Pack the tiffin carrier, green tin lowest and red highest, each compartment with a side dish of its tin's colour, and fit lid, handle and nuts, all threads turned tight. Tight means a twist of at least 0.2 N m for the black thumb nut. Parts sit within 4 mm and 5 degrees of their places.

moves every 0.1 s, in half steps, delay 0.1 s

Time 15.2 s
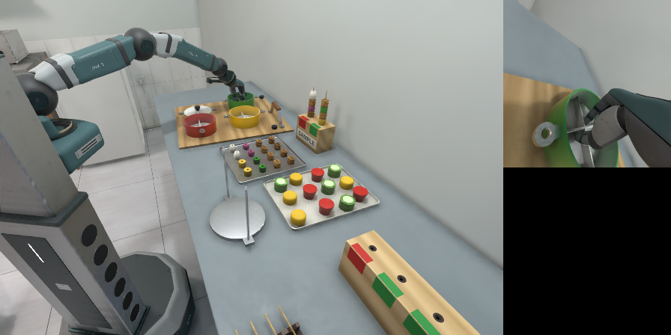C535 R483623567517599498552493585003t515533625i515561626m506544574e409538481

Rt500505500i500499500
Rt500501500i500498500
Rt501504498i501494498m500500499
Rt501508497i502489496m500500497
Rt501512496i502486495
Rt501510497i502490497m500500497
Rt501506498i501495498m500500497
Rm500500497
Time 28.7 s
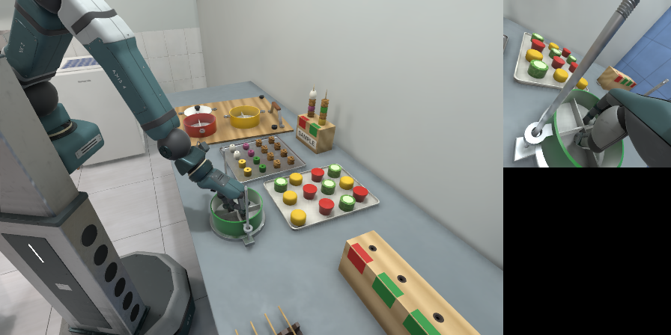C535 R487623375513599503589490456010t515529624i515565626m507543573e411498398

R502466501500498500500t500494500i500506500
R512440509497492503500t500487500i500513500
R523428517492486503500
R538440525489478507500t500492500
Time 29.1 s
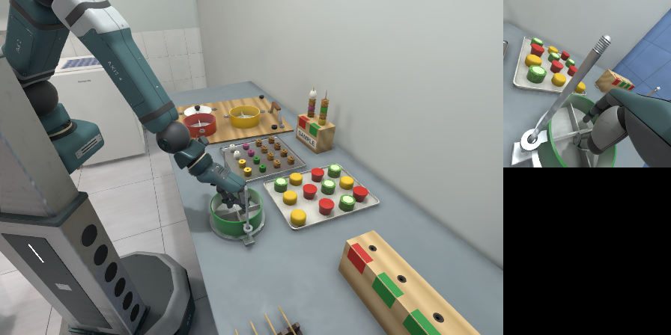C535 R488616376512599503590490458019t515523624i515571626m507543574e407494400

R547464533486472510500
R555484536483468511500
R556496538483468511500
R554500538484468509500
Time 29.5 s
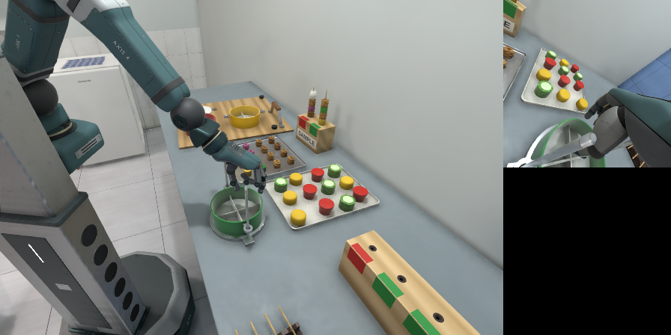C535 R496607381507600495597492477030t515516624i515578626m507543574e407492404

R554502539484468509500
R555500540482468508500
R554500538483468506500
R545504534485472505500
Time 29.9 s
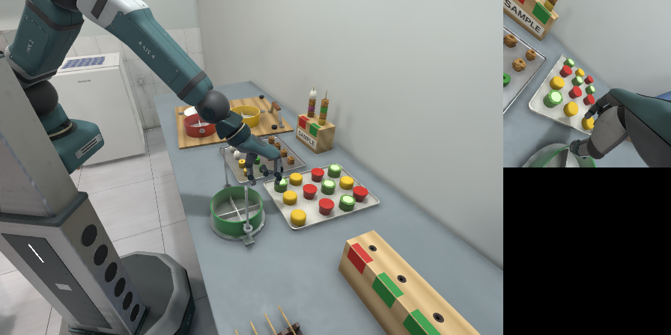C535 R508607388502599483600498501030t515515624i515578626m507543574e413497407

R535508526490478505500
R523512517492486503500
R512516509
R504512506
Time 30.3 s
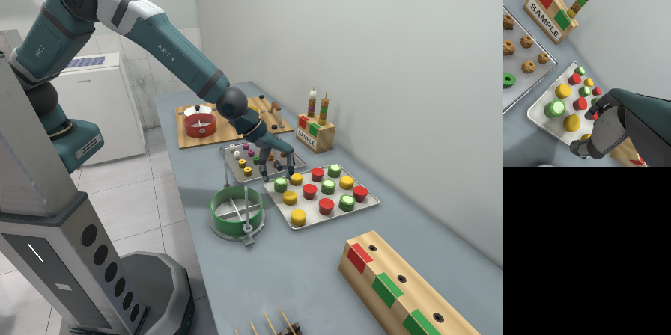C535 R515609393502597475599503517030t515515624i515578626m507543574e418502409

R501504503
hold
hold
B500500503
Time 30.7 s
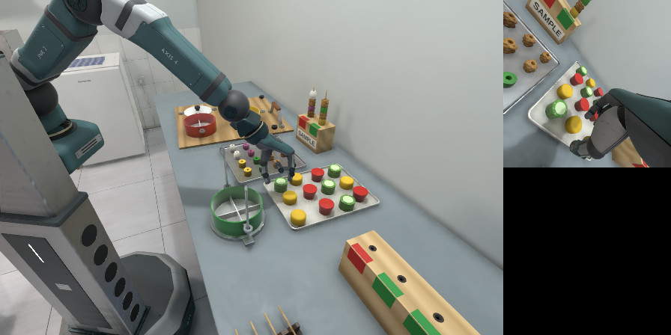C535 R516610394502597475598503518030t515515624i515578626m507543574e419503409

R500500500500500500500 B500500514
B500500531
R499500504 B500500548
B500500560
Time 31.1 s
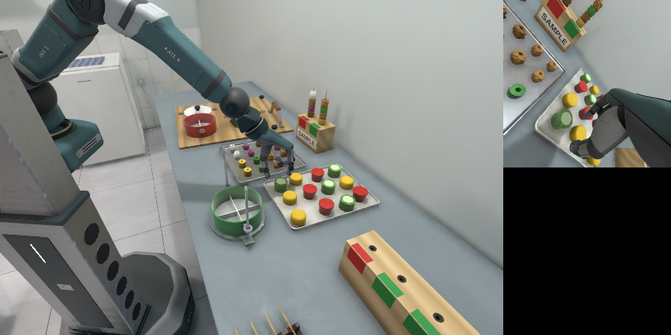C535 R516611403503597475597503523030t515515624i515578626m507543574e418503412

R499498502 B500500568
B500500572
B500500572
R499500502 B500500567
